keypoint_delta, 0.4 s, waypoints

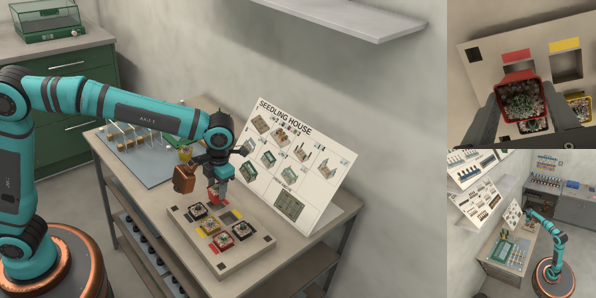R 11 764 811, 0 100 0, 58 0 -81, 49. Base. Camera 865, 2 60 80, 100 -4 0

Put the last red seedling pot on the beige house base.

R501521500504499492494499507
